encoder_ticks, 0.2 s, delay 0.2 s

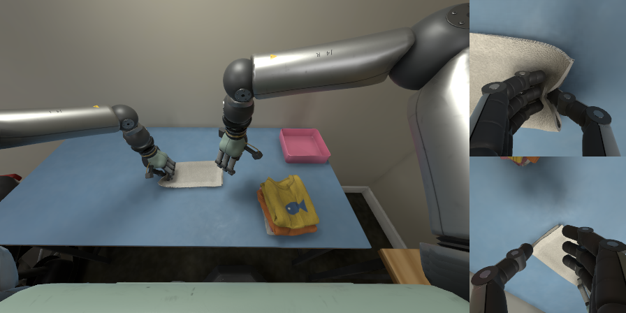R joints 115 13 -106 105 -70 17 38, 487 9 164, 7 7 -99, -81 58 -2, 39, tips 0 -29 145, 23 27 147, 0 27 147, -23 27 147. L joints 105 50 -124 99 -62 9 52, 532 308 21, 2 -9 -100, -7 99 -9, 6, tips 0 9 141, 23 -12 145, 0 -15 145, -23 -12 145. Torso joints 657. Base. Head 0 49. Camera 133 1 601, 66 0 -75, 0 -100 0
3361,2196,839,3240,1256,2238,2480,39,0,-29,145,23,27,147,0,27,147,-23,27,147,3247,2619,635,3176,1341,2148,2636,6,0,9,141,23,-12,145,0,-15,145,-23,-12,145,657,0,0,2048,2049,2602

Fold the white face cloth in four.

3362,2197,838,3238,1255,2239,2477,39,0,-29,145,23,28,147,0,27,147,-23,27,147,3247,2616,634,3174,1339,2147,2637,0,0,1,139,23,-8,144,0,-8,144,-23,-6,144,657,0,0,2048,2051,2602
